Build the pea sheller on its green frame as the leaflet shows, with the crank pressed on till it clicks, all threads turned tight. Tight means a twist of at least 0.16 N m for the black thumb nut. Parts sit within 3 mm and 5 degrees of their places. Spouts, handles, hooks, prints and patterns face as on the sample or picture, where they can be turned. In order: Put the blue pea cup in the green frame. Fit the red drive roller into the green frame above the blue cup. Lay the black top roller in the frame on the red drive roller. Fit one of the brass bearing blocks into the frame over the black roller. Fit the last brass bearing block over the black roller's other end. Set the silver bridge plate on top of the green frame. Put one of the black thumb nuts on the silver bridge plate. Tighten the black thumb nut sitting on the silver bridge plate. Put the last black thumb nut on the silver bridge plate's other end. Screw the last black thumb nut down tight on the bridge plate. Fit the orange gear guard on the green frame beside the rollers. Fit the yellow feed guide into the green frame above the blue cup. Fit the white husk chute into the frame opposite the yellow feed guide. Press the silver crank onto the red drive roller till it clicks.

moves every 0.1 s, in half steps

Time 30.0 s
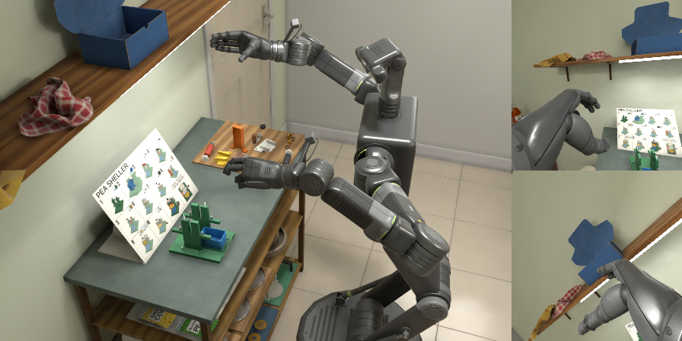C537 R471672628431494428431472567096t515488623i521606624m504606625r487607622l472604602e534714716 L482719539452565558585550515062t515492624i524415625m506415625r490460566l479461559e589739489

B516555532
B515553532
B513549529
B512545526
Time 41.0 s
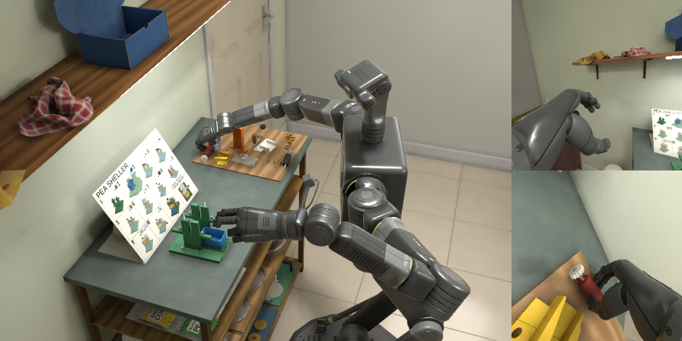C537 R436840750509590542402500521024t516529623i523568625m506568625r491540558l478540553e525765709 L479719494444565551583550527062t515492624i524415625m506415625r490460566l479461559e591739458

Rt500493500i500507500m500506500r500500502l501500502
Rt500492500i500509500r500500503l500500503
Rt500493501i501509501r500499503l500500503
Rt500496501i501507501r500500502l500500503
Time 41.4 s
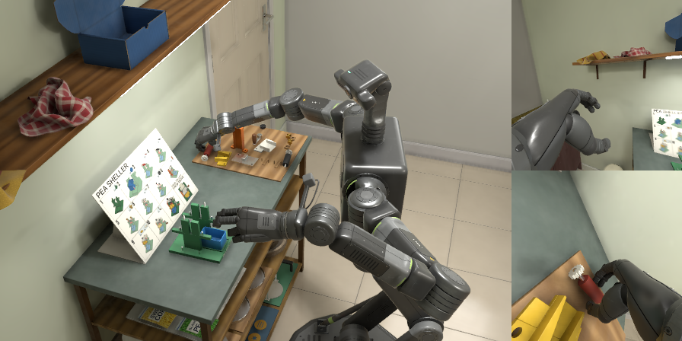C537 R436840750509590542402500521038t515521624i523575625m506574625r491539561l478540556e525765709 L479719494444565551583550527062t515492624i524415625m506415625r490460566l479461559e591739458

Rm500501501r500500502
Rt500499500i501504500r500500502l500500502
R498500499i501503500r500500502
R498492499l500500501
R499482497r499501502l501499501
